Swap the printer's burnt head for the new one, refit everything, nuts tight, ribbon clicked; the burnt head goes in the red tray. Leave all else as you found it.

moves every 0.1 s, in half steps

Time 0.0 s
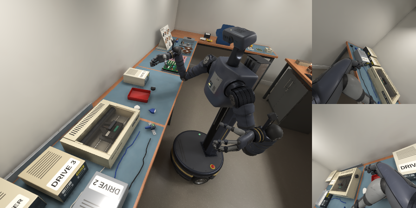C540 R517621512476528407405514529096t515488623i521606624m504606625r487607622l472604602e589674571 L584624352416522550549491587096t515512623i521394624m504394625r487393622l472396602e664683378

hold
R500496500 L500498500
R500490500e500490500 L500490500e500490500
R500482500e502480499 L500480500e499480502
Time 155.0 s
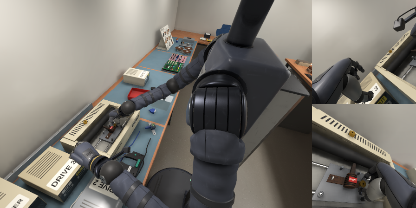C540 R455679403500600500419500559005t515533624i515562625m506544571r490540563l479540557e539621437 L438649332449582525564556448040t515491624i515416626m506456574r490460566l478461560e541621258

R500494500m500500497l501500498
R500494500m500500497r500500497l500500498
Ri502487496m500500497r500501497l500500498
hold
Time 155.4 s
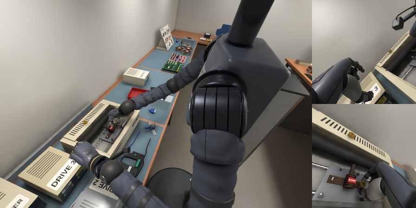C540 R454678403500600500419500559005t515533624i515562625m506544567r490541560l479540554e539621437 L438649332449582525564556448040t515491624i515416626m506456574r490460566l478461560e541621258

Rm500500497r500501497l500501498
hold
R501496502
R501488502t500513496m500501498r500501498l500501498
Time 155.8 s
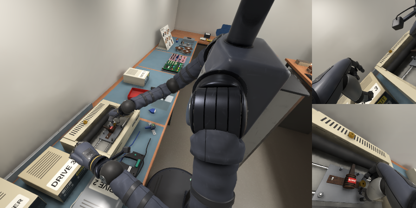C540 R454678403500600500419500559005t516533624i515562625m506544565r490541557l478541552e539621437 L438649332449582525564556448040t515491624i515416626m506456574r490460566l478461560e541621258

R494474502
R483452505e480484510
R468438510
R445438517
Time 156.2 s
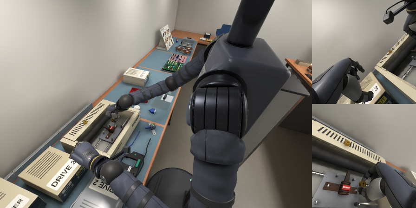C540 R451668404500600500420500559006t515533624i515562625m506545563r490542556l478542551e536618439 L438649332449582525564556448040t515491624i515416626m506456574r490460566l478461560e541621258

R427446523
R414462527
R410480528
R416496526e444458474
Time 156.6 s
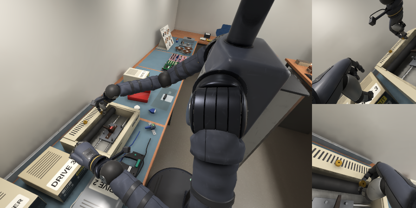C540 R433660410500600500419501559006t515533624i515562625m506545563r490542556l478542551e524610435 L438649332449582525564556448040t515491624i515416626m506456574r490460566l478461560e541621258

R431510521
R459518515
R482522508
R495518504
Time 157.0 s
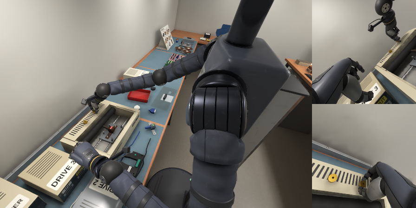C540 R422663413501600500419501559006t515533624i515562625m506545563r490542556l478542551e517605430 L438649332449582525564556448040t515491624i515416626m506456574r490460566l478461560e541621258

R500512500
hold
hold
hold
Rt500508498i501492498
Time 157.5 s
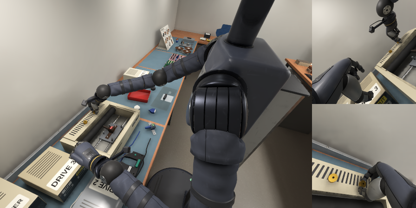C540 R422664413500600500419500559006t515533624i515562625m506545563r490542556l478542551e517605430 L438649332449582525564556448040t515491624i515416626m506456574r490460566l478461560e541621258

R500502500t500501500i500499500
Rt500499500i500501500
Rt500498500i500503500
Rt500497500i500504500
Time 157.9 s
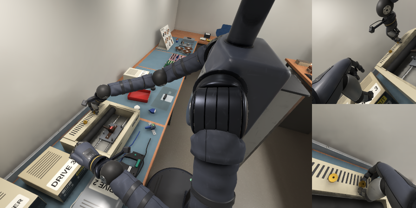C540 R422664413500600500419500559008t515531624i515564625m506545563r490542556l478542551e517605430 L438649332449582525564556448040t515491624i515416626m506456574r490460566l478461560e541621258

Rt500493500i500507500m500500502r500499502l500499501
Rt500491500i500508500m500500504r500497503
Rt500491500i499508500m500500506r500499506l501498505
Rt500493500i499506500m500500506r500499504l501499504
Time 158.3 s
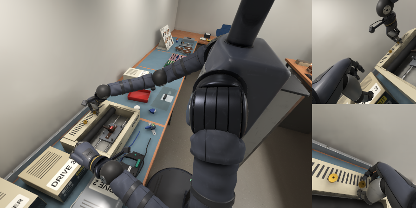C540 R422664413500600500419500559019t515523624i515571625m506545567r490540559l478540552e517605430 L438649332449582525564556448040t515491624i515416626m506456574r490460566l478461560e541621258

Rt500495500i499505500m500500506r500500503l501498504
Rt500498500m500499506r500500505l500499505
Rt501505500i501498500m500499503
Rt501511499i502491499m500499499r500501501l500501501
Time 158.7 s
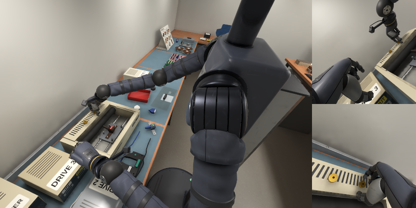C540 R422664413500600500419500559024t515520624i515575625m506544574r490540565l478539559e517605430 L438649332449582525564556448040t515491624i515416626m506456574r490460566l478461560e541621258

Rt501517497i502485498m500500497r500500497l501501497
Rm500500497r500500497l501501497
Rt499494501i499504501m500500502r500500502l500500502
Rt499489502i498508502m500500502r500500502l500500502
